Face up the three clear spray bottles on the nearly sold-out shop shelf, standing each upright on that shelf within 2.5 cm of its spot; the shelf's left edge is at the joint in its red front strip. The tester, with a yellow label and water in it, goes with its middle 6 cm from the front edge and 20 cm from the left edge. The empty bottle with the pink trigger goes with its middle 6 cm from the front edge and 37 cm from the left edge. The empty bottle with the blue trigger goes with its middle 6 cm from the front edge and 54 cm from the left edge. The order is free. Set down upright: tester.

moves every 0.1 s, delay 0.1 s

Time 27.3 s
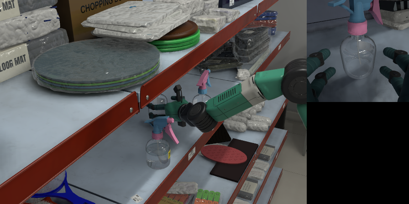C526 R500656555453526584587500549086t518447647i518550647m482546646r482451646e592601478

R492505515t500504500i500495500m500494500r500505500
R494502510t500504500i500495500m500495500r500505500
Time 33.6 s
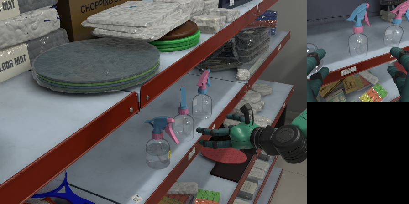C526 R539643490441526577580500561108t518438647i518562647m482562647r482438647e638591465

hold
hold
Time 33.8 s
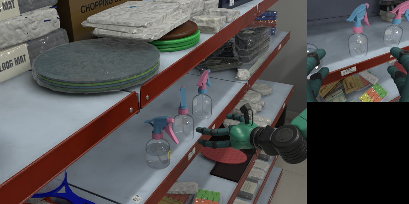C526 R539643490442526577580500560108t518438647i518562647m482562647r482438647e638591465

hold
R500500500
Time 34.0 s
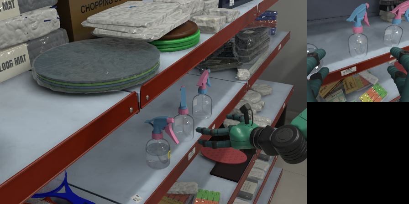C526 R539643490442526577580500560108t518438647i518562647m482562647r482438647e638591465

hold
hold
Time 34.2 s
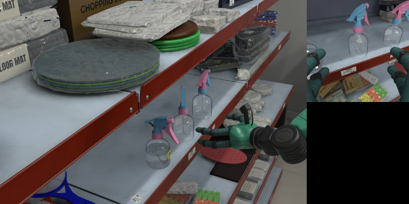C526 R539643490442526577580500560108t518438647i518562647m482562647r482438647e638591465

hold
hold
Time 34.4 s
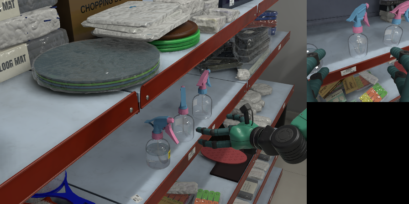C526 R539643490442526577580500560108t518438647i518562647m482562647r482438647e638591465

hold
hold
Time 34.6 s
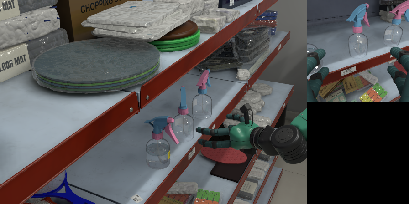C526 R539643490442526577580500560108t518438647i518562647m482562647r482438647e638591465

done
